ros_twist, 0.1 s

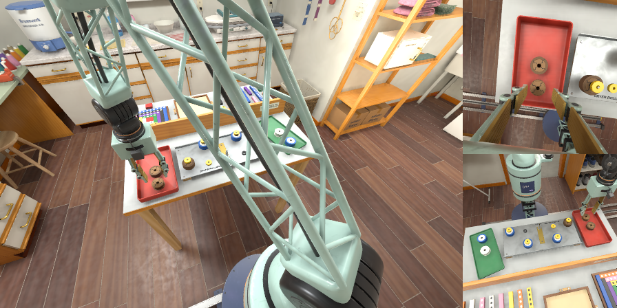R 567 352 70, 0 1 -100, 0 -100 -1, 70. Camera 53 185 707, 61 -22 -76, -33 -94 0

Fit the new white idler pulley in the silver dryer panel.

twist: {linear: {x: 0.025, y: -0.177, z: 0.138}, angular: {x: 0.00, y: 0.00, z: 0.00}}
gripper: {position: 0.070}
